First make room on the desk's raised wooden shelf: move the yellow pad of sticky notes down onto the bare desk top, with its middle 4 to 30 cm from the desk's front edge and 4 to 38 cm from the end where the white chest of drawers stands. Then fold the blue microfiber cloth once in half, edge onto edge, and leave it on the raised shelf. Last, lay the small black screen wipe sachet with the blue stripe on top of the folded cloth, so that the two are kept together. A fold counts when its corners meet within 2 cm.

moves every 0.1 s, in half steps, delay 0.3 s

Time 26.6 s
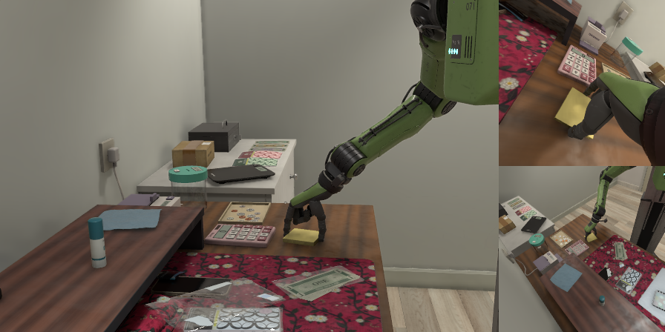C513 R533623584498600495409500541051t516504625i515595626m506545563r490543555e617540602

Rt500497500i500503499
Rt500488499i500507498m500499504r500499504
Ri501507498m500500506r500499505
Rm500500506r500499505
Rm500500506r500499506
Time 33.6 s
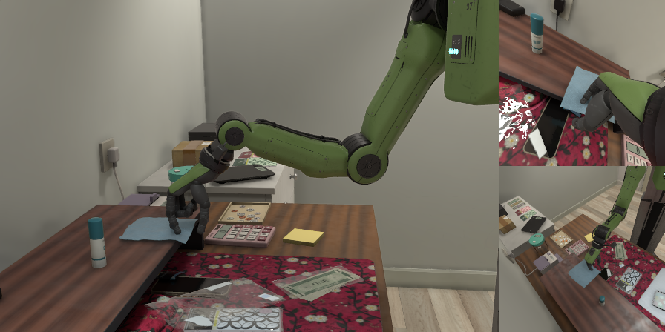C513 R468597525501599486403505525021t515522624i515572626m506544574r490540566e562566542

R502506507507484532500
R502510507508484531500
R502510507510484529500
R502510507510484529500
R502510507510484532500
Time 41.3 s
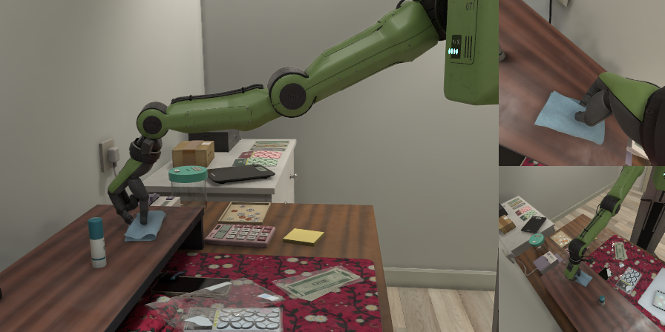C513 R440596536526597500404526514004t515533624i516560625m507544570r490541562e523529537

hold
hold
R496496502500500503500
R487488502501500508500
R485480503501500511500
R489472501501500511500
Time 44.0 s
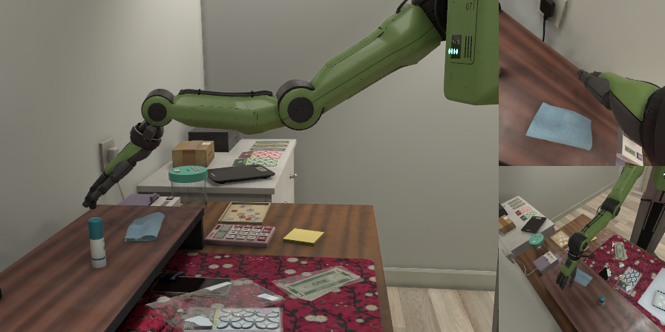C513 R436587537514599501402514514003t554595585i528630609m504595626r485609619e526536539

Rt495498500m500501493
Rt499498499r500501495
R506500500r500501496
R514502499500500503500
R527504499502500507500
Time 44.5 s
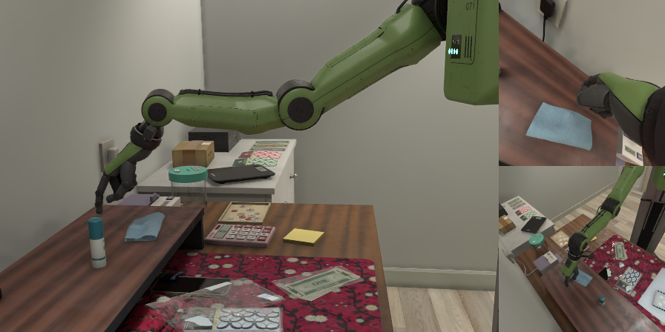C513 R436587537514599501402514514000t532580595i528610621m505540565r490537562e526536539

R541506498501500508500
R552506497502498510500
R564508496502496513500
R572510495501496514500
R583512494501496517500
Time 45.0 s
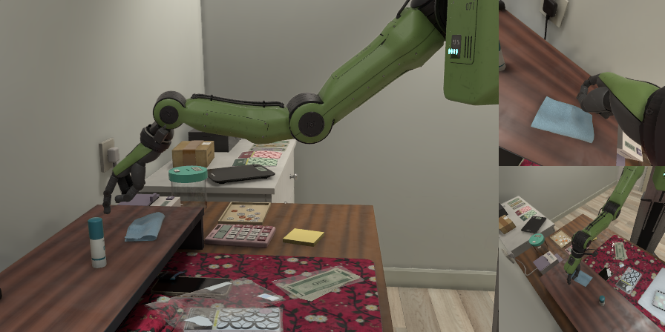C513 R441588537510600501402509515000t533578594i528610621m505540564r490538559e533545541

R592512494500494518500
R602514494500492521500
R606518492500490521500
R607522494498488521500
R593536495496490520500
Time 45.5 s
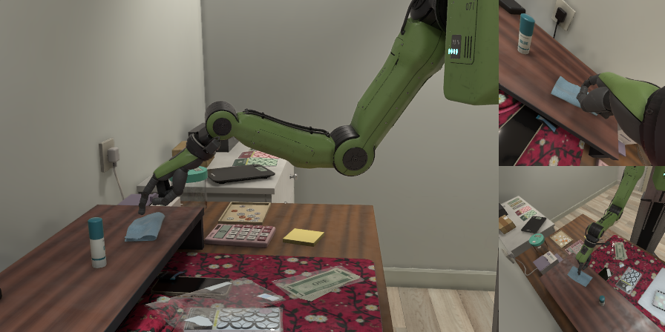C513 R464591536493600503401492510000t533578594i528610621m505540564r490538559e564567549

R572558498493492518500
R545578499490494515500
R523592501490496512500
R500590503491498511500
R485582503494498510500
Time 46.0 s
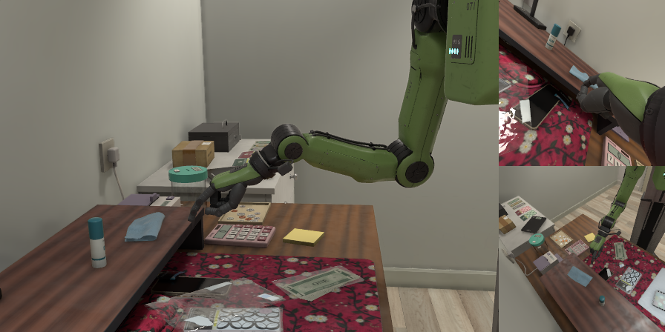C513 R487601535474596498403474501000t533578594i528610621m505540564r490538559e595572557

R471564504
R459546508500500503500
R457528508502502501500
R464520506
R475512505503500500500
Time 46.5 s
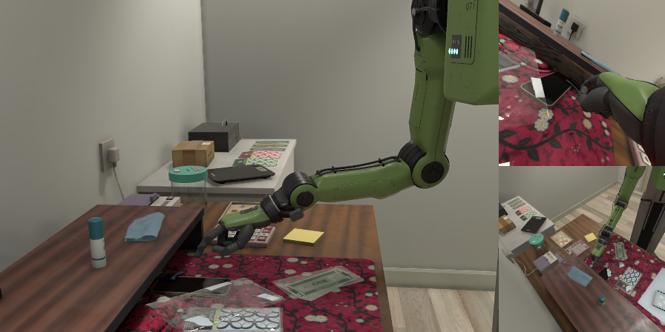C513 R486621535466594492406466501000t533578595i528610621m505540564r490538559e596573555

hold
hold
hold
hold
R492508501
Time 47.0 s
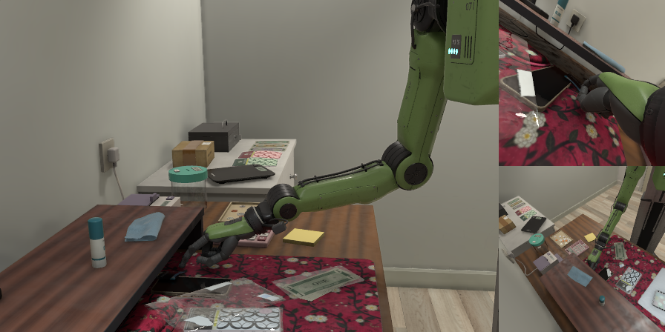C513 R477626537466594494406466501000t533578595i528610621m505540564r490538559e587572552

R486516501
R486518501
R490516502
R503510500503498500500
R517504499
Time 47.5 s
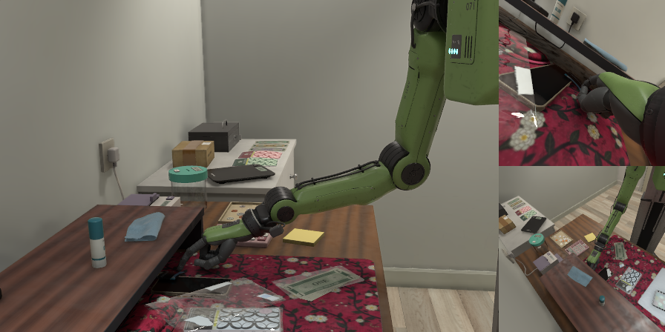C513 R475629537466594494406466502000t533578595i528610621m505540564r490538559e584572551

R530502499506496500500
R540502499506494500500i500498501
R549500497508492499500i500497502
R554500495508490499500i501496502
R552500497508490499500
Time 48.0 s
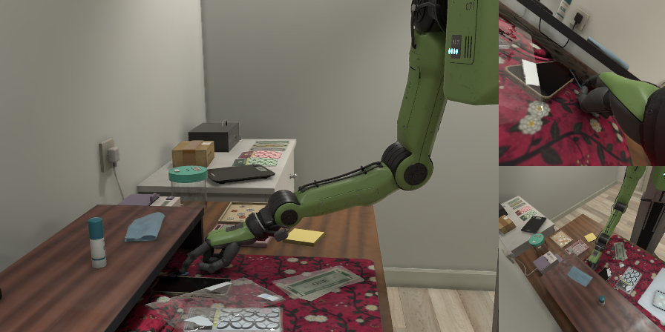C513 R479630537465594496406465498000t533578595i528612620m505540564r490538559e587572552

R548502496507492501500i500495502
R542502496506492500500i500495502
R538502495506494500500
R529502496506494500500i500494502
R524500497
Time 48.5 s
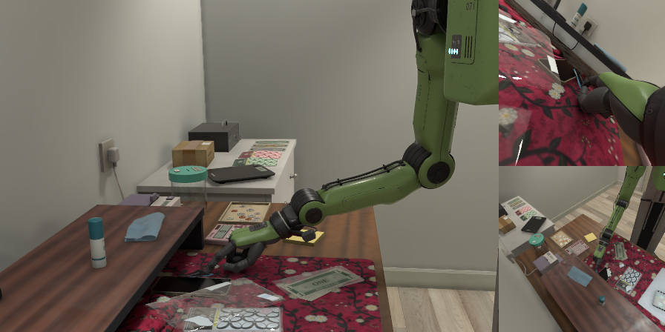C513 R493629537465594500407465487000t533578595i529612621m505540564r490538559e601572555

R514486496
R501472496498502496500
R483460489494508492500i499500500
R470458480488516487500i500503499
R464462475480520483500
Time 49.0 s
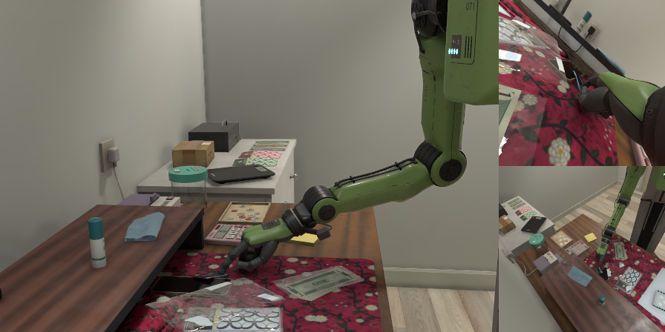C513 R498627536465594501407466484000t533578595i529607623m505540564r490538559e606572556

R461470475479522482500i500502499
R461474478481522482500
R464476478483520483500
R467478480483518486500i500501500
R472482484486516488500
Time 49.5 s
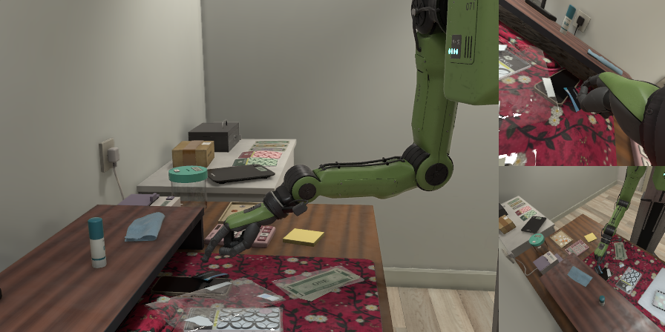C513 R489617530479597491402480506000t533578595i529609621m505540564r490538559e595573551

R479486488491514489500
R485488490492510491500
R490492494
R497498497498502499500
hold
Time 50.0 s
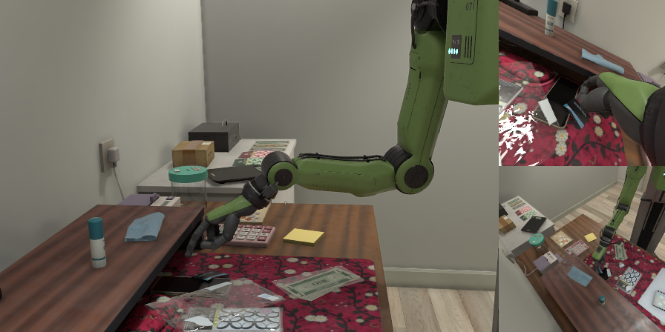C513 R483613525488598481403492522000t533578595i529610621m505540564r490538559e584573546

hold
hold
Rt500494508i498499501
Rt497473524i494498502m501501503r500500501
Rt490436531i490497502m501502507r500501504
Rt486425521i489496501m501501507r500502506
